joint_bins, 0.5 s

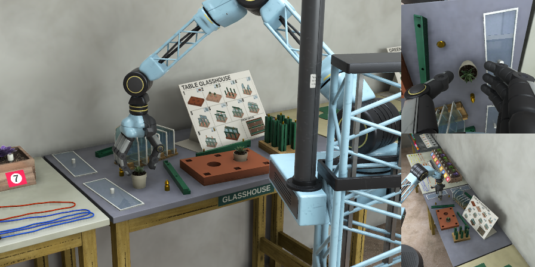R joints -34 45 29 94 -26 47 -33, 480 591 78, -1 3 -100, -28 96 3, 66, tips 0 -45 176, 30 43 178, 0 44 178, -30 43 178. Torso joints 470. Base. Camera -1418 648 792, 94 -13 -31, -14 -99 -1

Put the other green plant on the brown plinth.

126 133 125 129 125 122 130 111 128 128 128 128 128 128 128 128 128 128 128 128 128 128 128 128
